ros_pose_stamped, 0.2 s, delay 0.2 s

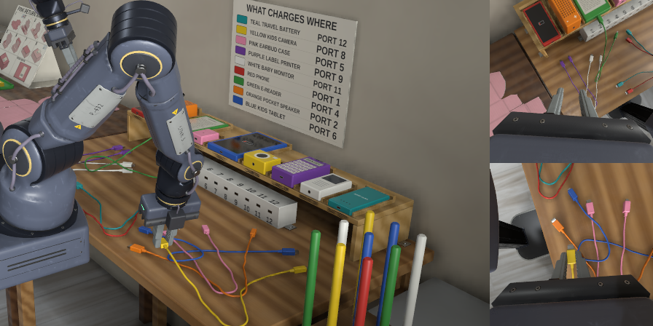R 284 -254 60, 9 36 -93, 97 -23 0, 16. L 450 437 262, 28 -20 -94, -58 -81 0, 30. Base. Camera -403 -1260 696, 62 70 -35, 76 -65 5
right_pose: {position: {x: 0.2839, y: -0.2539, z: 0.0601}, orientation: {x: -0.771, y: -0.608, z: -0.149, w: 0.116}}
right_gripper: {position: 0.0160}
left_pose: {position: {x: 0.4502, y: 0.4371, z: 0.2620}, orientation: {x: 0.938, y: -0.300, z: 0.167, w: 0.052}}
left_gripper: {position: 0.0304}
base: {forward: 0.0000, left: 0.0000, turn_left: 0.000}

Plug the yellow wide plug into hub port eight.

right_pose: {position: {x: 0.3515, y: -0.2082, z: 0.0919}, orientation: {x: -0.874, y: -0.447, z: -0.169, w: 0.087}}
right_gripper: {position: 0.0000}
left_pose: {position: {x: 0.4503, y: 0.4370, z: 0.2620}, orientation: {x: 0.938, y: -0.300, z: 0.167, w: 0.053}}
